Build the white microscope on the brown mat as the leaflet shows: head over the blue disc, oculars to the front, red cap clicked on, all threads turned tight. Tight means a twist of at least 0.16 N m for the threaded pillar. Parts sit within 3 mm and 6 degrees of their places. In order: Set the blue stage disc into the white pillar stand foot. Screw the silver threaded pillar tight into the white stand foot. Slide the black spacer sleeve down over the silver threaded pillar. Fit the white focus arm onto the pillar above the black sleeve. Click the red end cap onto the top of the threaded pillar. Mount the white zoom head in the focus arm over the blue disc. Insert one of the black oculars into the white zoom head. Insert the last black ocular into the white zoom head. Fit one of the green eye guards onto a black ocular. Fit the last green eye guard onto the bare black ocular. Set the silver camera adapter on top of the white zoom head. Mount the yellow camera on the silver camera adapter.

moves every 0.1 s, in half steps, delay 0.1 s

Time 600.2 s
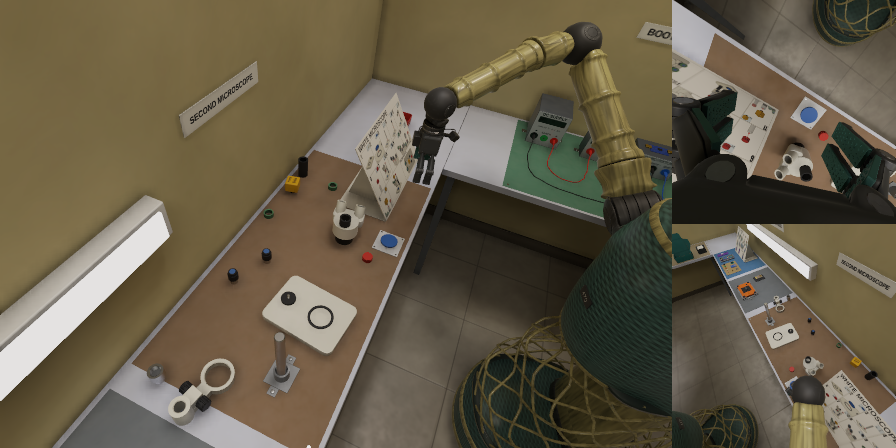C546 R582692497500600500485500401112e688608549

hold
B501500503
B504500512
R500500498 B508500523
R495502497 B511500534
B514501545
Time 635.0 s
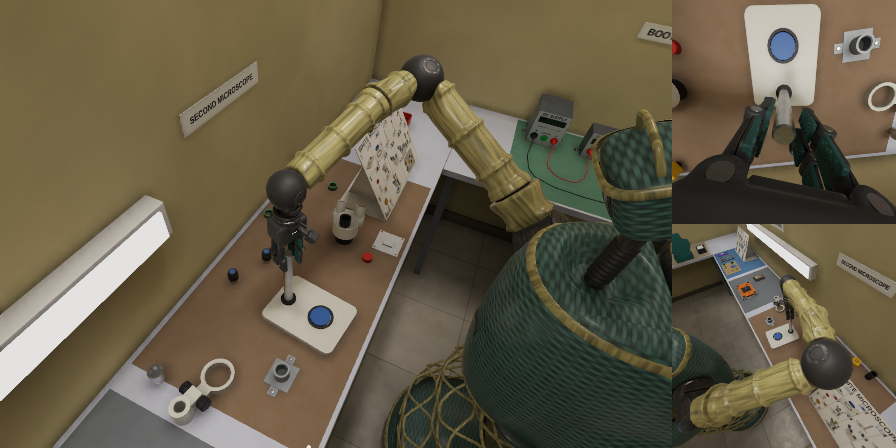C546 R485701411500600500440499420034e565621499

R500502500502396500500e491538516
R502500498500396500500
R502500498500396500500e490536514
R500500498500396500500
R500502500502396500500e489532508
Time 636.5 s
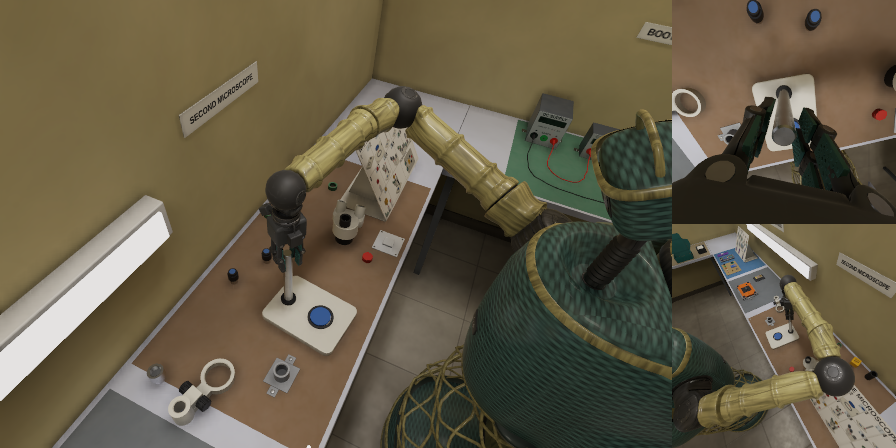C546 R485701411500600500578500562034e559645507

R502502500500402500500e494522501
R500498500500402500500e494526503
R500500500500400500500
R500500498500404500479e494520501
R500498498500436500500
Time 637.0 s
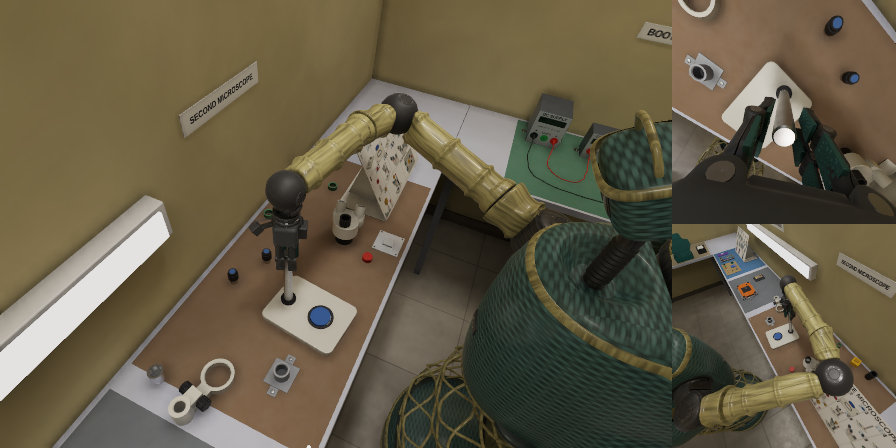C546 R485701411500600500486500599032e557652508

R500502500500474500500
hold
hold
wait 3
R502502498500504500500
R502502498500536500500e500496498
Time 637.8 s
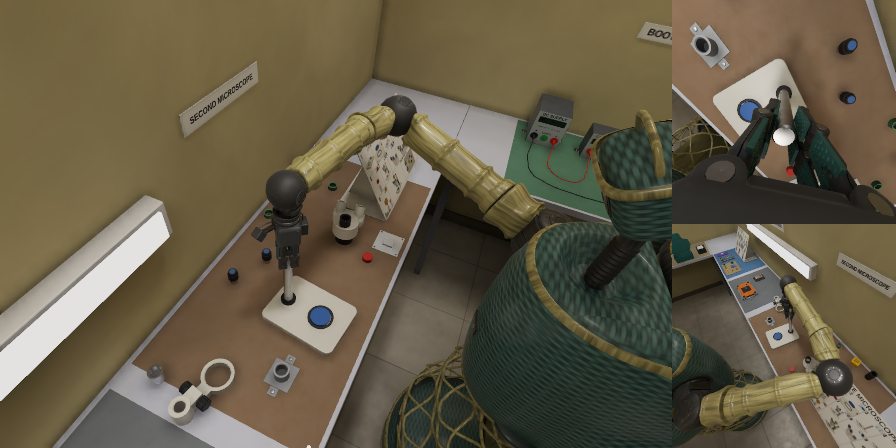C546 R485701411500600500475500597022e557653508

R502502498500576500500
R502502498500596500500e504482497
R502502498500600500500
R500502498500602500500e504482497
R502502498500602500500
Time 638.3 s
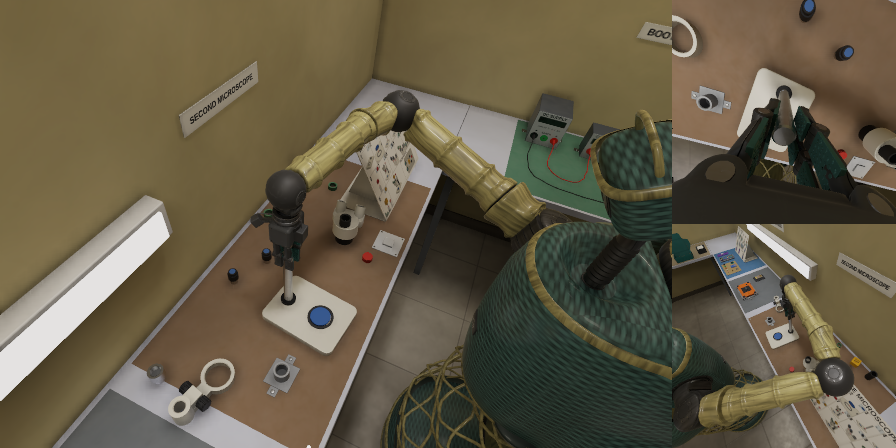C546 R485701411500600500556500583022e558648507

R500502498500600500500e506478497
R500502498500600500500e503480495
R502502500500602500500e505478495
R502502500500604500500e505474493
R500502498500604500500e505474493
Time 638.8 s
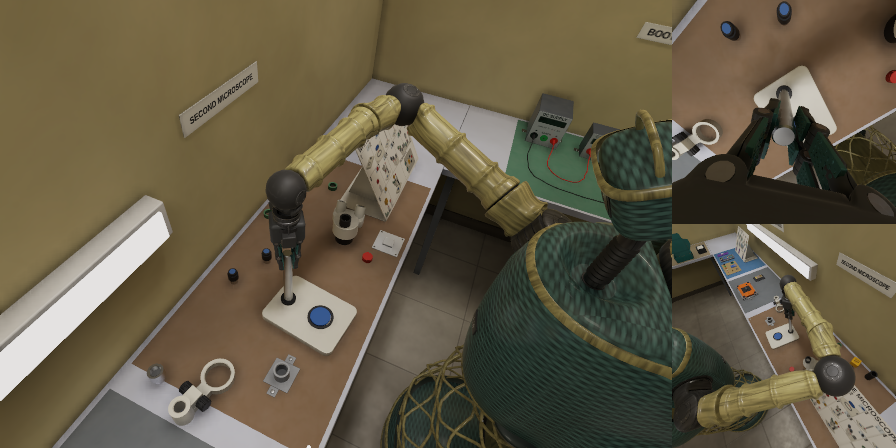C546 R485701411500600499600500500022e560641506

R500502498500604500500e505472491
R500502500500604500500e507472493
R500502500500604500500e506472491
R500502500502604500500e506468489
R500502500502604500500e506468489
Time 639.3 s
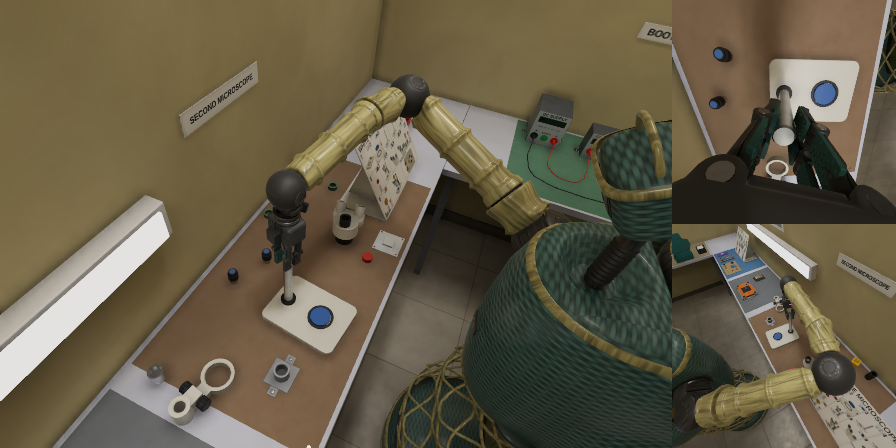C546 R485701411500600500554500416022e562633504

R500502500500604500500
R500502500500606500500e508466488
R500502500500606500500e506470487
R500502500500604500500e507468484
R500500500502604500500e509464482
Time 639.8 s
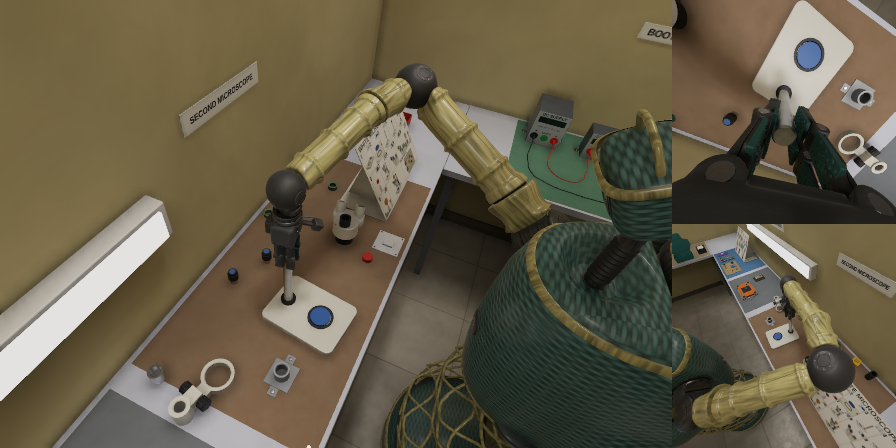C546 R485701411500600499458499409022e564624501

R500500500502604500500
R500500500500604500500e508460478
R500500500500604500500e509464480
R500500500500604500500e510460476
R500500500502604500500e509456472
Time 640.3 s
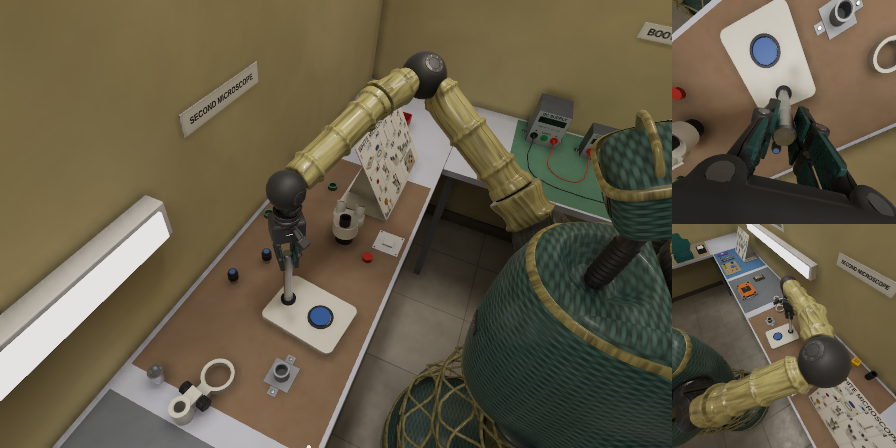C546 R485702411500600499401500486022e567613495

R500500500502584500500
R500500502500542500500
R500500502500512500500
hold
hold
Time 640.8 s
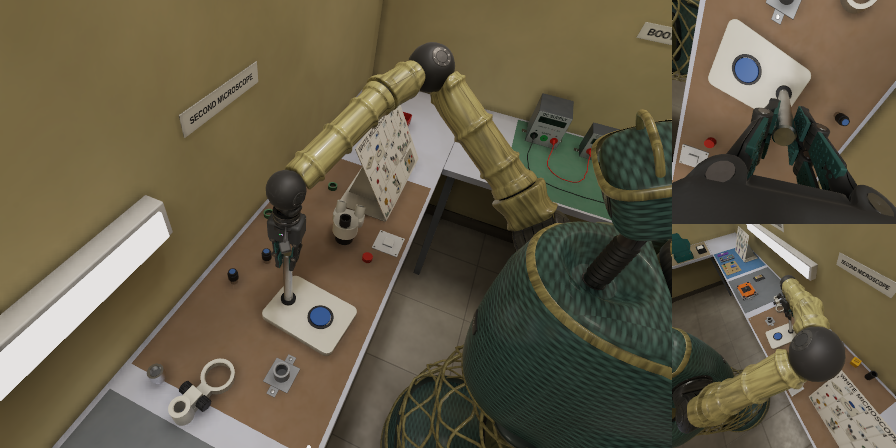C546 R485702411500600499403500526022e568608492

R500500500502498500512
hold
R500500500500500500500
hold
hold
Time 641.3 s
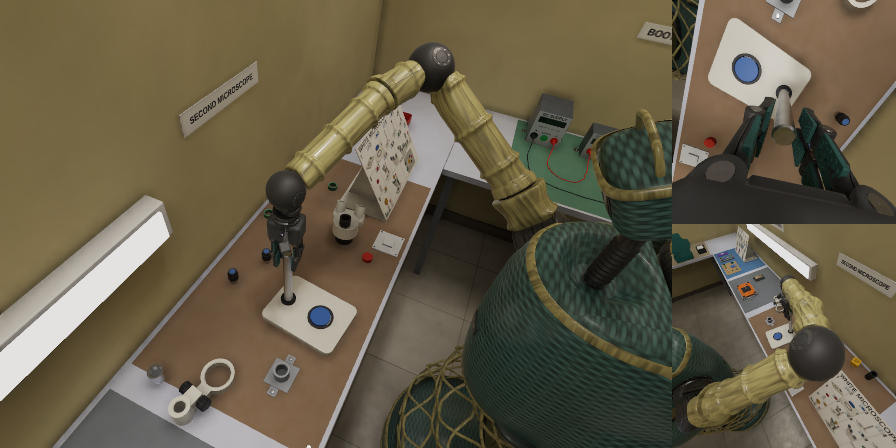C546 R485702411500600500403500525034e568608491

R500498500
R500498500500480500500e497514509
R500498498500438500500e491532520
R500502498500406500500e488540526
R500502500500396500500e488542524
R502500500500396500500e490542524
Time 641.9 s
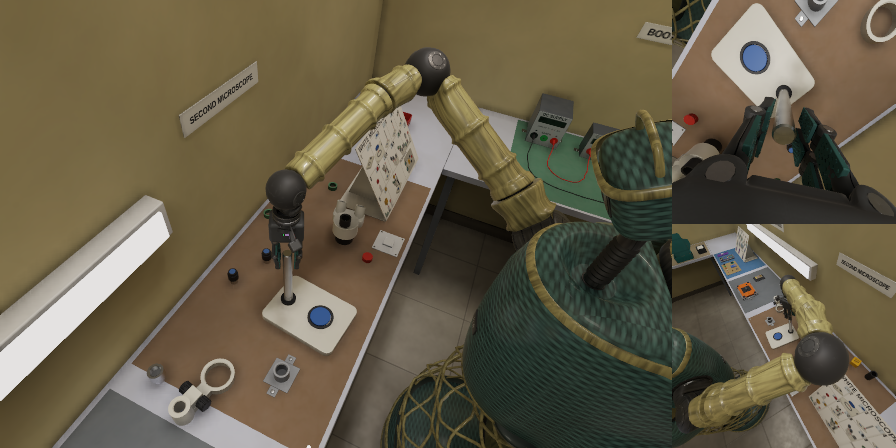C546 R485702411500600500403500474034e566616497

R502500498500396500500e489540520
R500500498502396500500e489540518
R500500498502396500500
R500500498500394500500e491536516
R500500500500396500500e489540516
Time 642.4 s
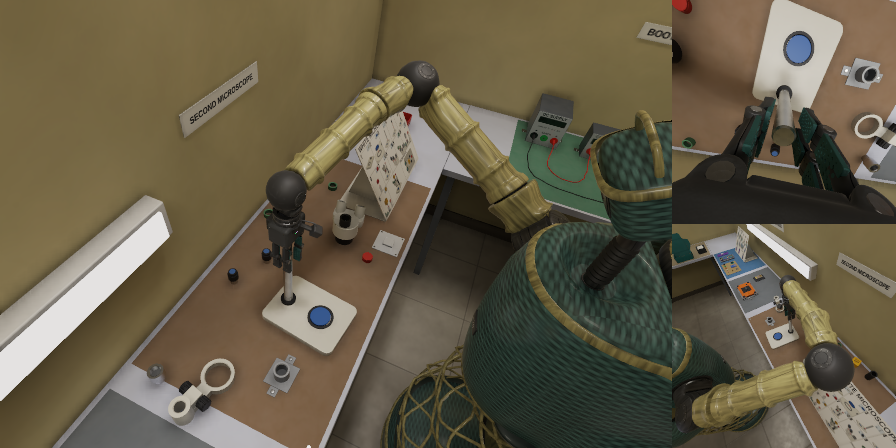C546 R485701411500600500470500405034e563626502

R500502500500396498500
R500502500500396500500e492532510
R502500498500396500500e492536512
R502500500502396500500e492534510
R500500498500396500500
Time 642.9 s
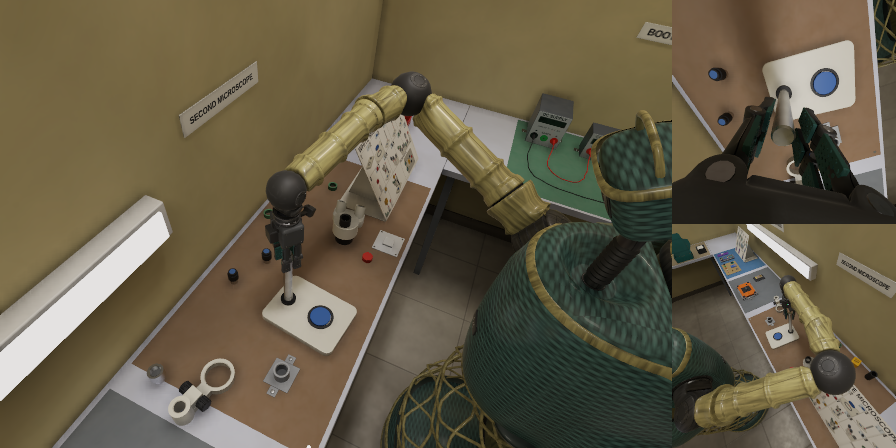C546 R486701411500600500564500423034e561636505

R500500498500396500500e491528506
R500500498500396500500e491532508
R500502500500398500500
R500502500500400500500e492526503
R502498498502400500500e493528505
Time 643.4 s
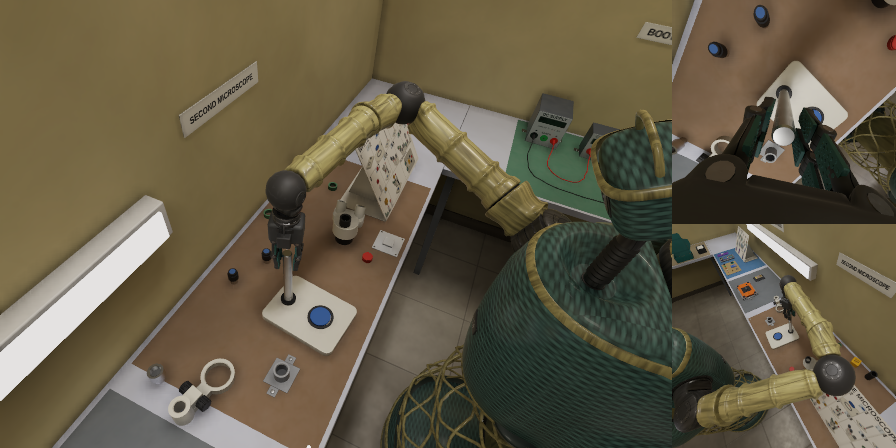C546 R485702411500600499599500512034e559643507

R500500498502400500500
R500500498500400500500e494522503
R502500498500400500500e495528505
R500502500500402500500
R500500500500402498500e494522503
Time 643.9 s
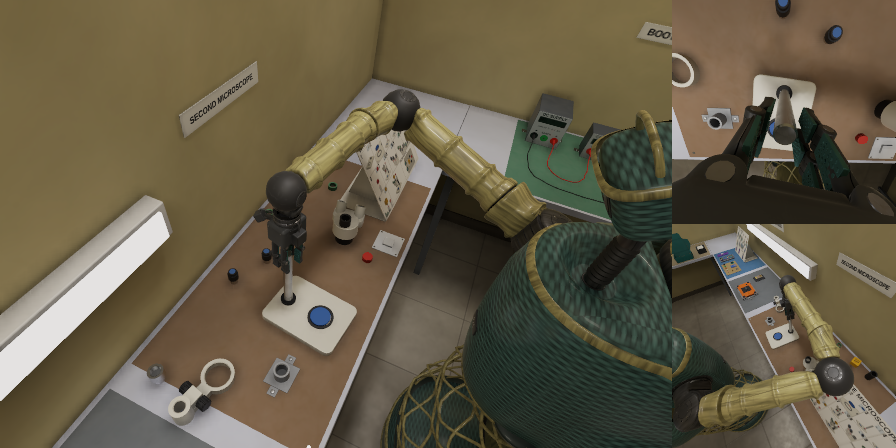C546 R485702411500600500547500588034e558649507

R500498500500400498500
R500500500500404500478e494522501
R500500500500440500500
R500502500500478500500
hold
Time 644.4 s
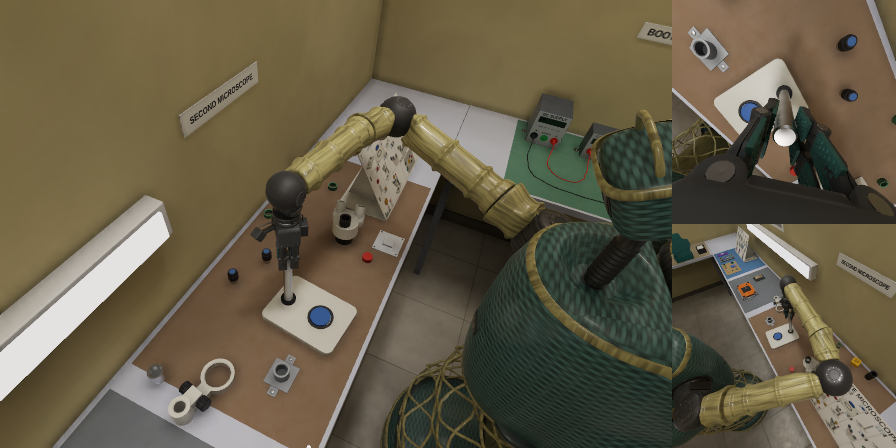C546 R485702411500600500475500597022e557653508

hold
hold
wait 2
R502500498500506500500
R502500498500540500500e500494498
R500500498500578500500
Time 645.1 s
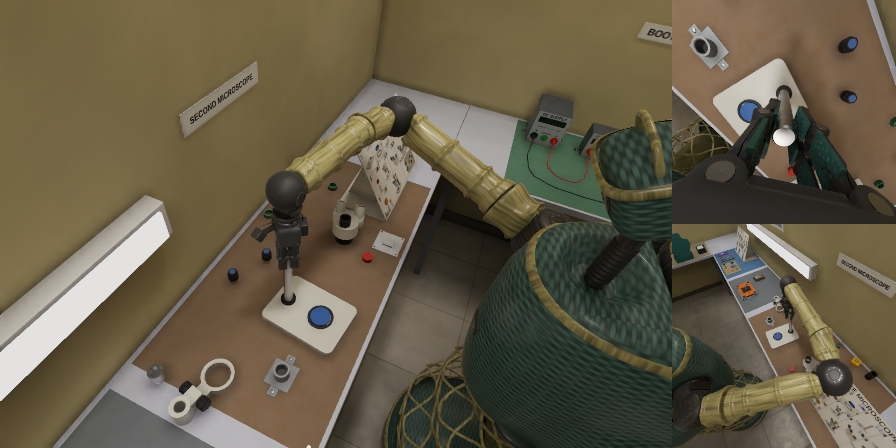C546 R485702411500600500487500599022e557653508

R500500498500596500500e504482497
R502500498500598500500
R500500498500598500500e503480495
R502500498500600500500e503480495
R502500498500600500500e503480495
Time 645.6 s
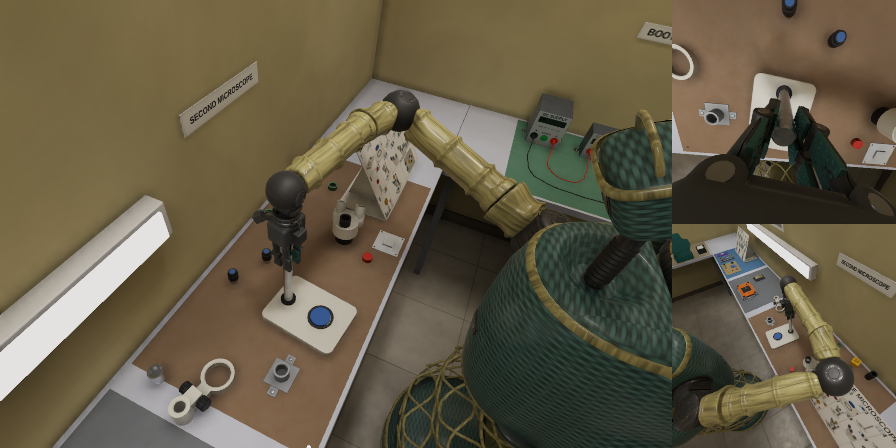C546 R485702411500600499572501569022e558647507

R500500498502600500500
R500500498500600500500e505476495
R502500498500600500500e506480497
R502500500500600500500e505478495
R502500500500602500500
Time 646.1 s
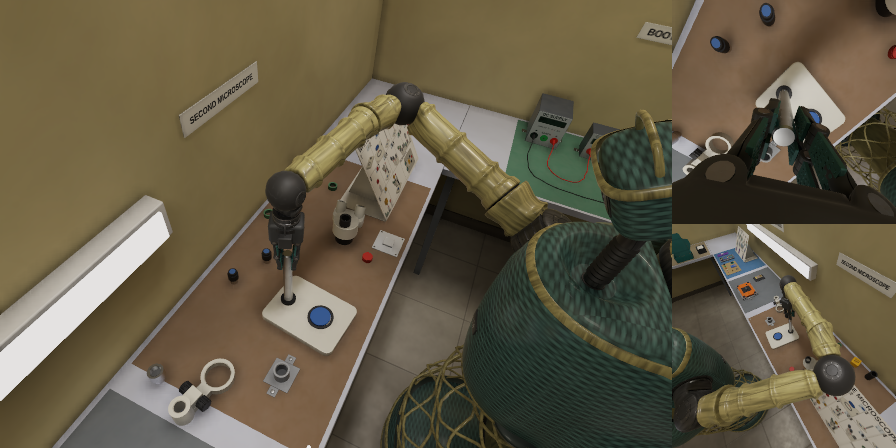C546 R485702411500600499598500481022e560640506

R502500498500604500500e507472493
R502500500502604500500e505474491
R500500500500604500500e504472489
R502500500500604500500e506470491
R502500500500604500500e506468487
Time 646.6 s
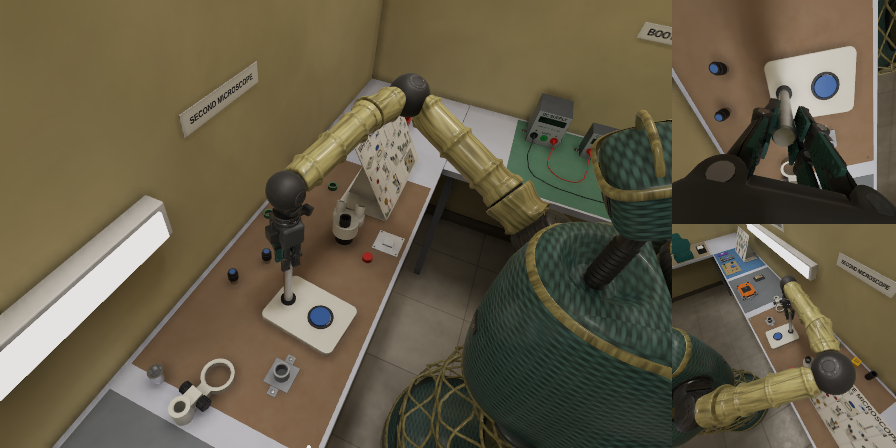C546 R485702411500600499537499407022e562632504

R502500500500604500500e508466486
R502500500502604500500e507466484
R500500500502604500500e507466484
R500500500500606500500
R502500500500606500500e509460482
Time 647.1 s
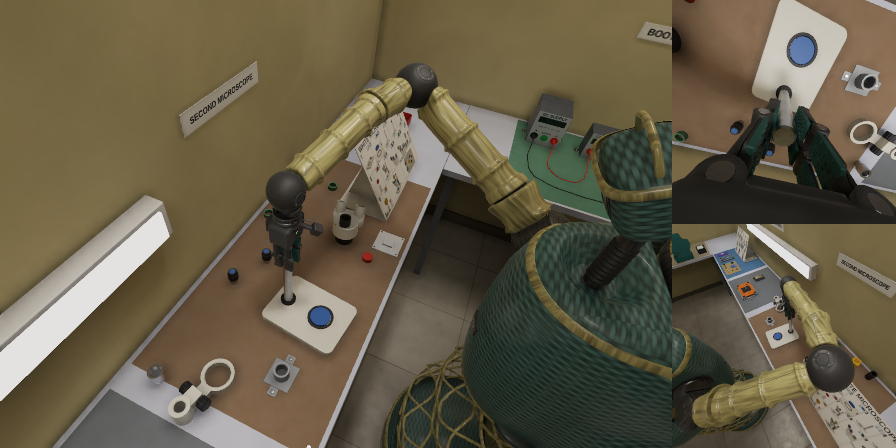C546 R485702411500600499441499419022e564623500

R500500500502604500500e507464481
R500498500500604500500e508462478
R500498500500604500500e510460476
R500498500500604500500e509458472
R500498500502584500500
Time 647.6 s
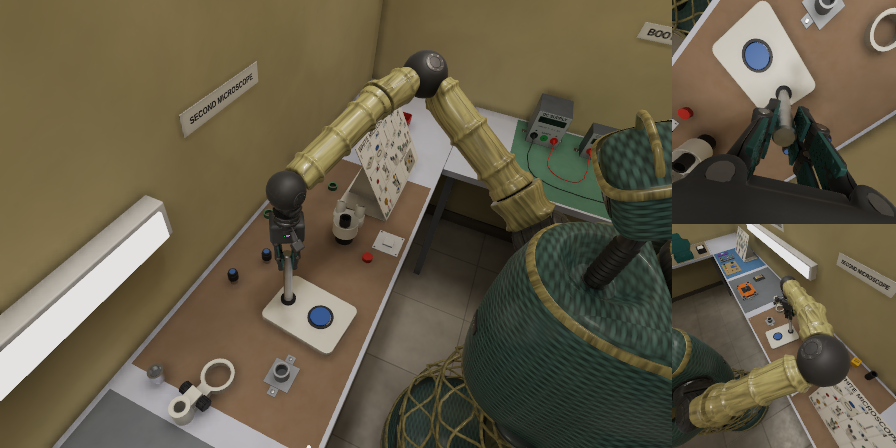C546 R485702411500600499400500506022e567612494

R500498500502542500500
hold
hold
R500498500500500500512
hold
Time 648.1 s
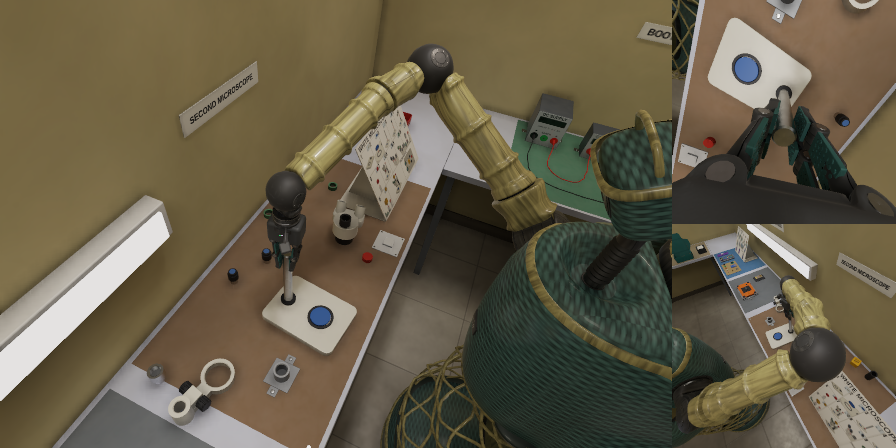C546 R485702411500600500403500525024e568609492

hold
hold
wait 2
R500500500500496500500
R500500500500460500500e495522515
R502500498500418500500e490538526
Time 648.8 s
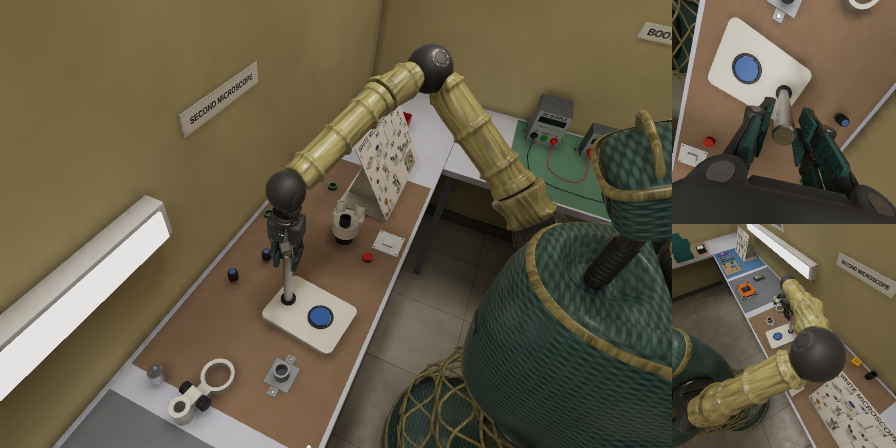C546 R485702411500600500402500519034e567611493

R502500500500400500500e488542526
R500500500500396500500e488544524
R500500498502396500500e489540520
R500502498502396500500e489538518
R500500498500396500500e491538518
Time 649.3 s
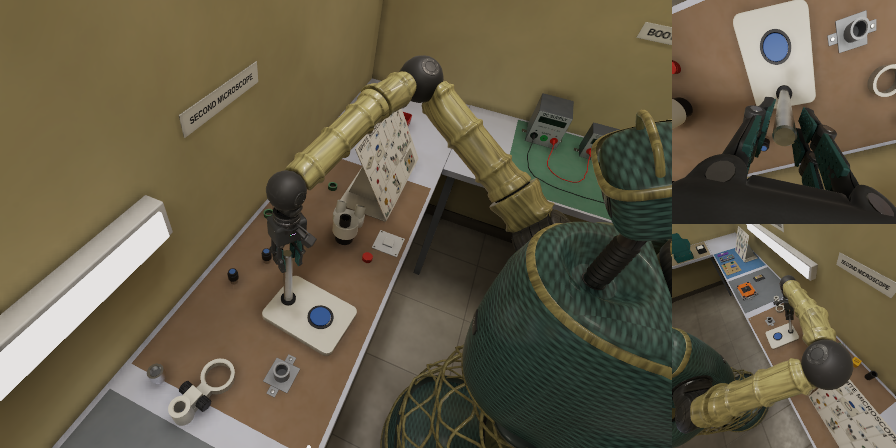C546 R485702411500600500428500431034e564622500

R500500500500396498500e491538516
R500500500500396498500e490536514
R500500498500396500500e492532512
R502500498500394500500e492532512
R502500498500394500500e492532510
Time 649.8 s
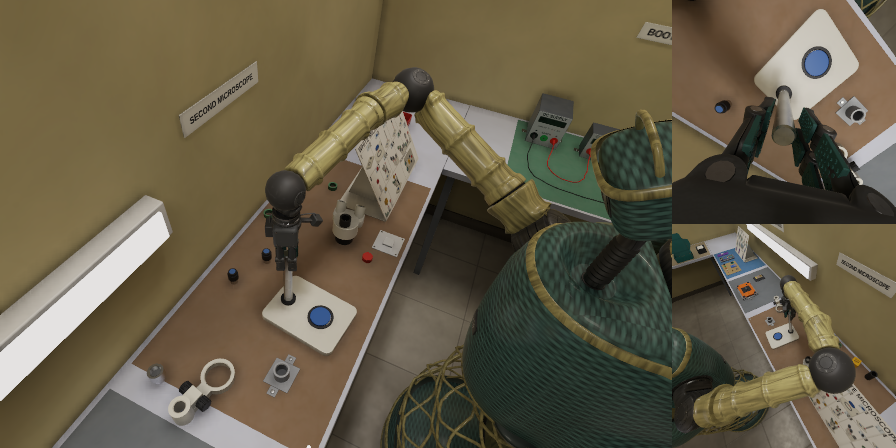C546 R485702411500600500520500402034e562632504

R500502500500396500500e491530508
R500502500500396500500e491530508
R500498498500396500500e494530509
R500500498500396500500e493530507
R500500500502398500500e493526505
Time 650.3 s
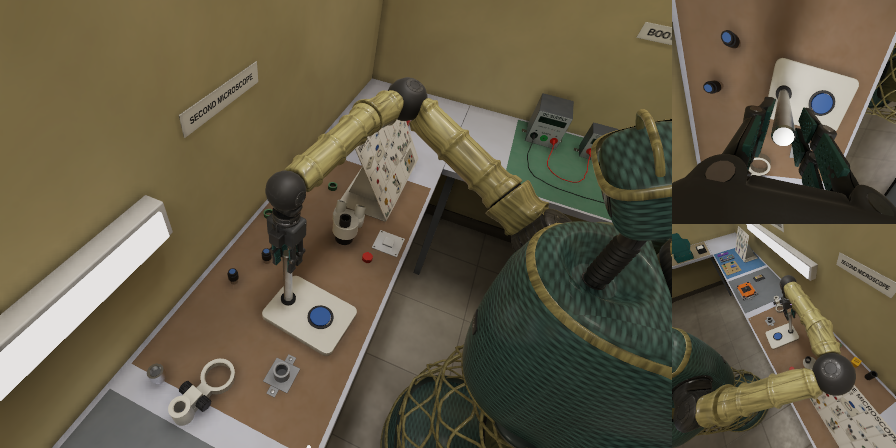C546 R485702411500600499593500464034e560640506

R502500498502400500500
R502500498500400500500e495524505
R500500498500400500500
R498502500500402500500e495526505
R500500500500402500500e495528505
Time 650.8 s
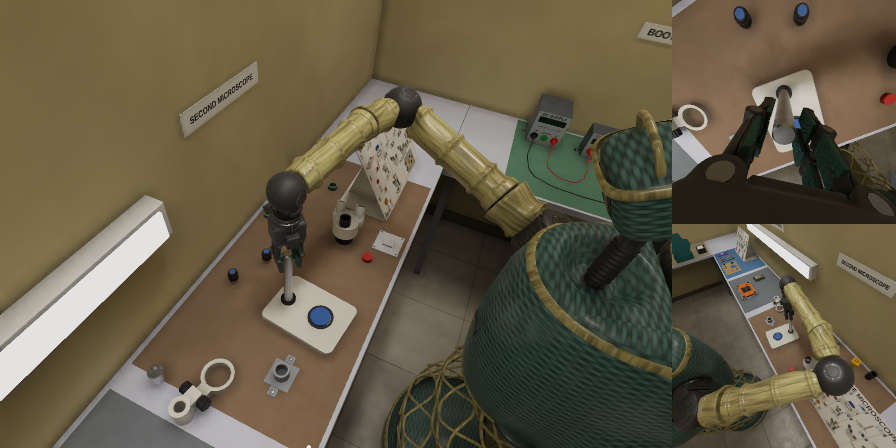C546 R485702411500600500583500557034e558647507

R502502500500400500500e494526503
R500498498500400500500e494520501
R500500500500400498500e494520501
R500500500500400500500e494522501
R500502500500420500479
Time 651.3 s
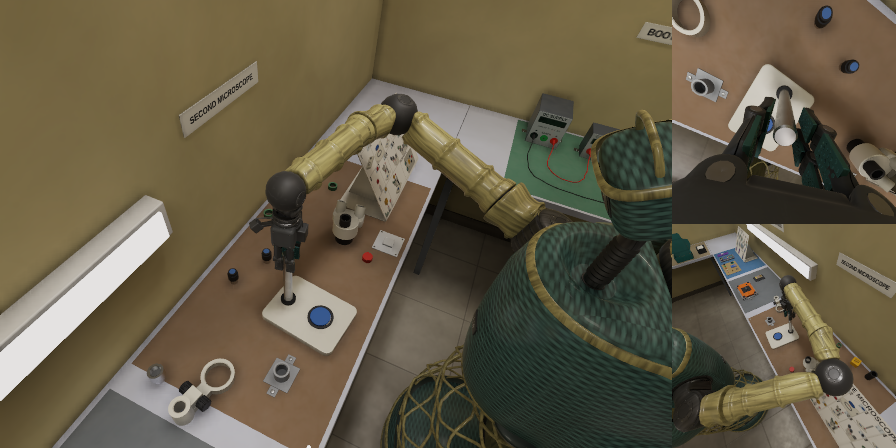C546 R485702411500600500501500600034e557653508

R502500500500460500500
hold
hold
hold
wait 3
R502500498500520500500
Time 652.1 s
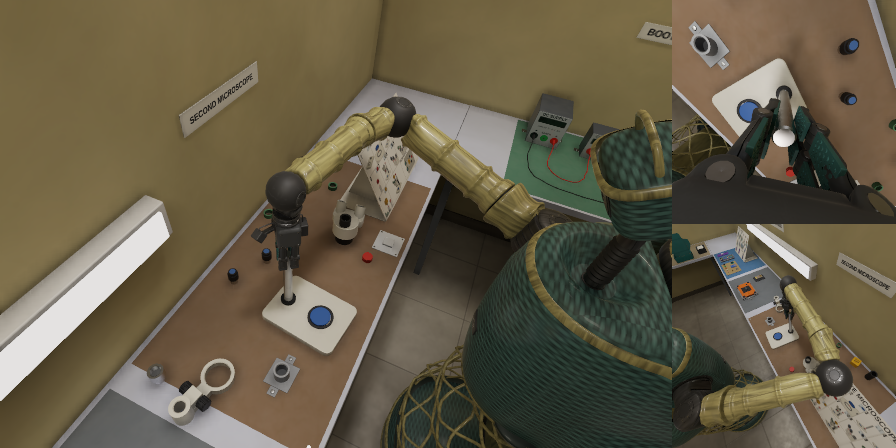C546 R485702411500600500474500597022e557654508

R502500498500562500500e502488498
R502500498500592500500e502488498
R502500498500602500500
R502500498500604500500e503478495
R502500498500602500500e503480495
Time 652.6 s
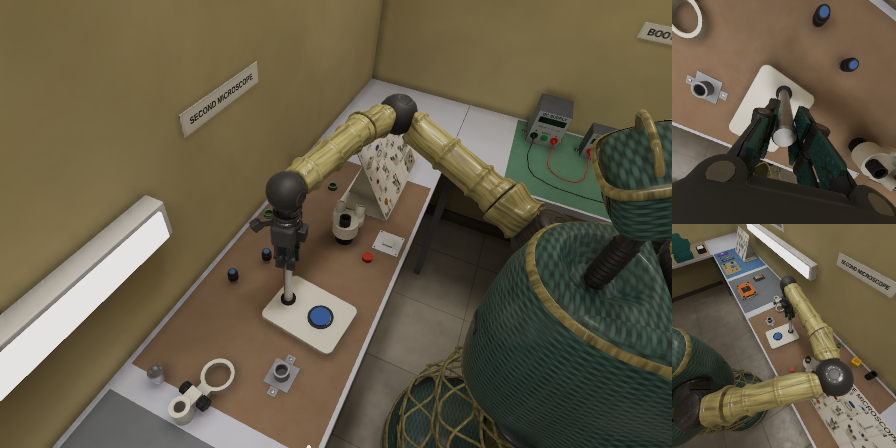C546 R485702411500600499542501591022e558649508

R502500498500602500500e503478495
R502500498500602500500e503480495
R502500498500602500500
R502500498500602500500e505474493
R502500498500602500500e503478493
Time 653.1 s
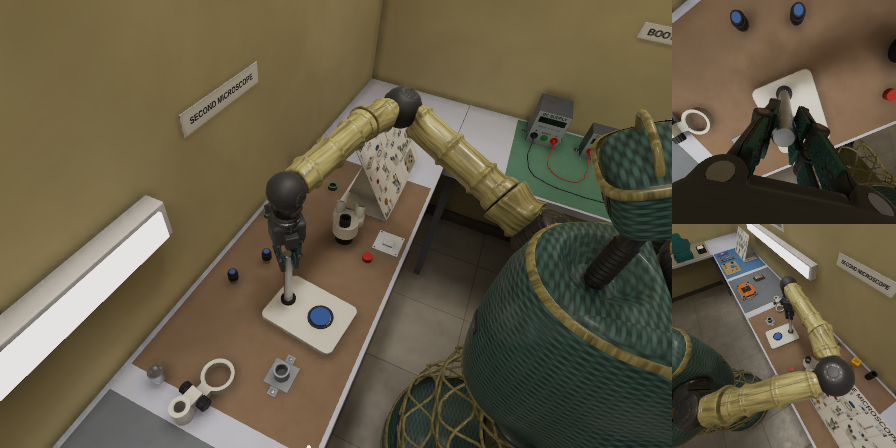C546 R485702411500600499599500516022e559643507

R500500498500602500500e505474493
R502500498500602500500e505472491
R502498498500602500500e505474491
R500498498500602500500
R502498498500600500500e506470489
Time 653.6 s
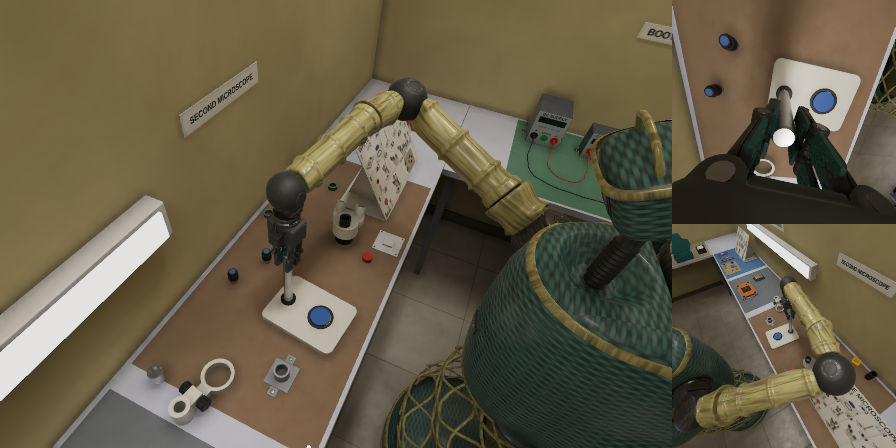C546 R485702411500600500569500427022e561635505

R502498500500600500500e504474489
R500498500500602500500e506470489
R500498500500602500500e506468487
R500498500500602500500e508468486
R500498500500604500500e507464484
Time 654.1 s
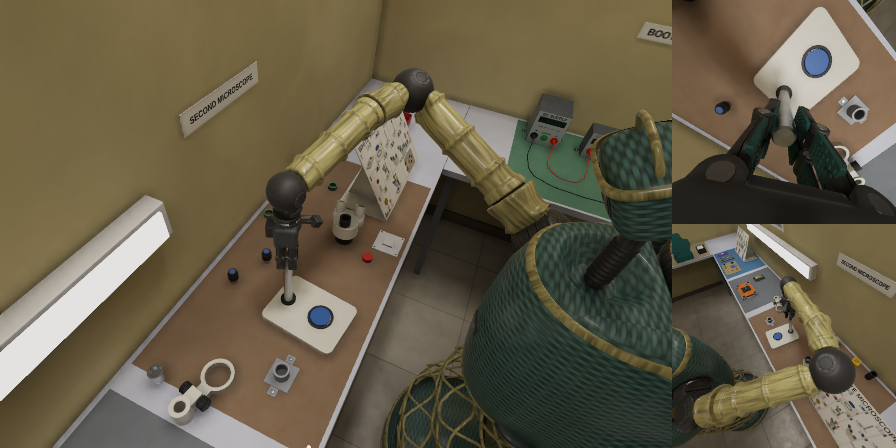C546 R485702411500600499479499402022e563627502

R500498500500600500500e507464482
R500498500500588500500e507468484
R500498500502576500500
R500498500502566500500e506474487
R500498500500556500500
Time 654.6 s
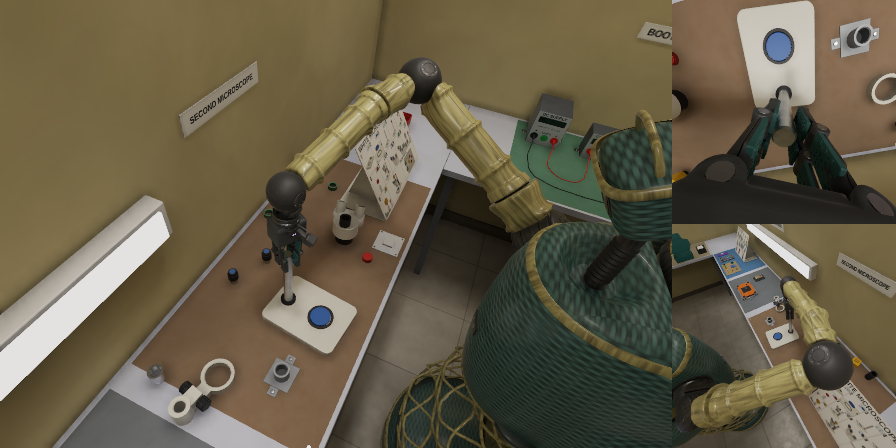C546 R485702411500600500413500451022e565619498

R500498500500548500500
R500498500500534500500e503488493
R500498500500516500500
hold
hold
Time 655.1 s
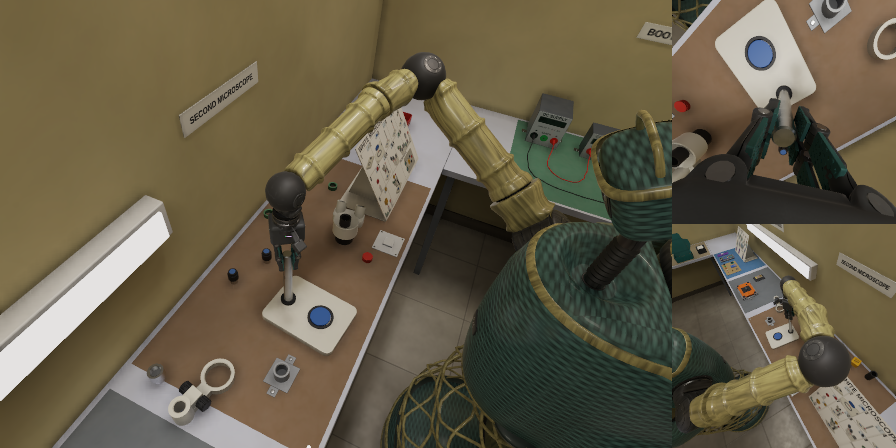C546 R485703411500600499402500479022e566616496

R500498500500502500522
hold
hold
hold
R502488498
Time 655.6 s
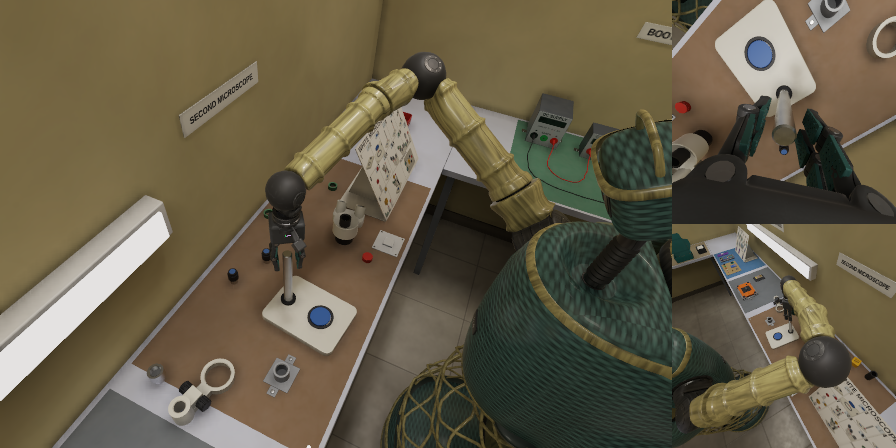C546 R485702411500600499402500480044e566616497

R502468498
R500450498e512484498
R500442500e514482498
R499446508502498500500e514484500
R497456519e515488505
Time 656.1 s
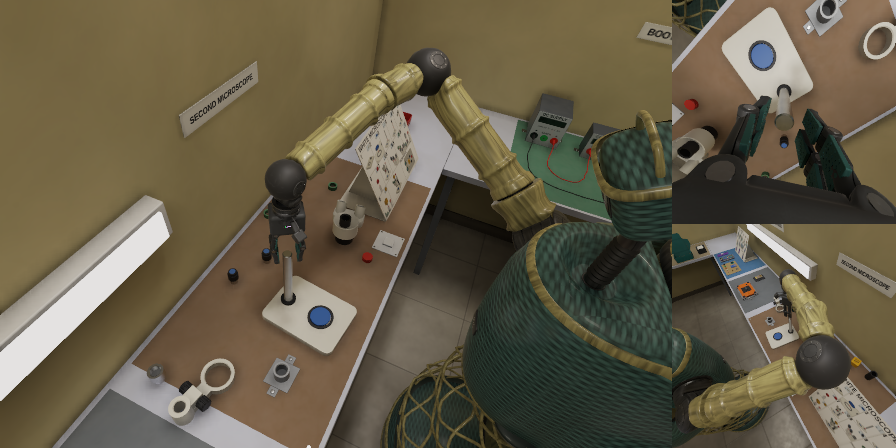C546 R485691411500600500402500480044e569612496

R495466540502498502500e521494517
R492472570506498501500e529498527
R491478597509496503500e537502536
R494486613513492502500e542506539
R501498620521486504500e545504539
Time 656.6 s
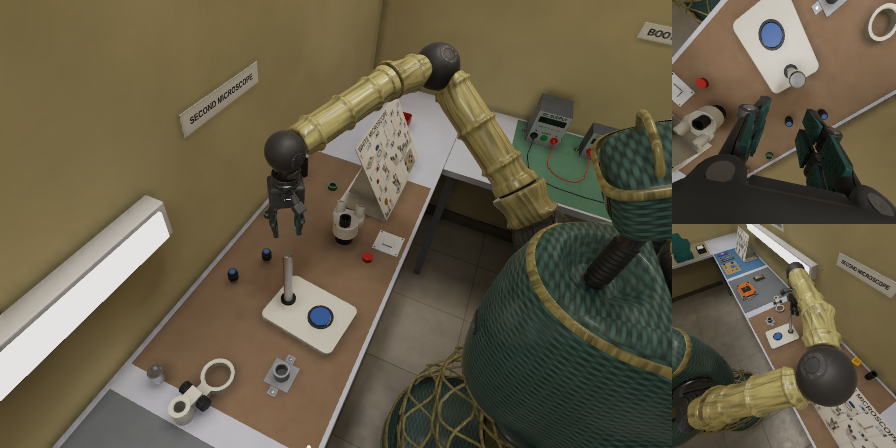C546 R483683430498600505403500477044e578612504

R507514621530480509500e547500536
R509526618535478512506e547500534
R509536618539476513500e547504534
R507542617535478514500e547512538
R504540615526482512500e548520544
